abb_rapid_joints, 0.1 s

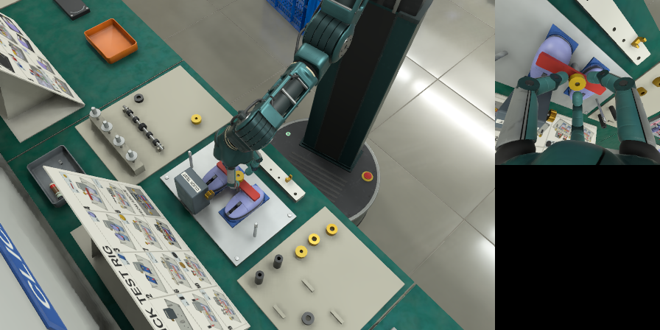R joints 4 27 58 -34 -89 -83, 514 -76 83, 1 11 -99, 16 98 11, 35, tips 0 -26 152, 23 13 152, -22 13 153. Torso joints 838. Base. Camera 971 211 1051, -44 -25 -86, -54 84 3
MoveAbsJ [4.1,27.1,57.8,-33.5,-89.0,-83.3], vmax, fine, tool0;
g_MoveTo 35.1;
Set_thumb [0.0,-26.1,152.4];
Set_index [22.5,13.0,152.2];
Set_middle [-22.0,12.7,152.5];
Set_torso [837.8];
Set_base [0.0,0.0,0.0];

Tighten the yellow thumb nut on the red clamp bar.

MoveAbsJ [4.5,22.1,66.0,-31.9,-76.2,-107.8], vmax, fine, tool0;
g_MoveTo 35.5;
Set_thumb [0.0,-26.5,152.2];
Set_index [22.5,12.7,152.0];
Set_middle [-22.2,12.5,152.4];
Set_base [-0.1,0.0,0.0];
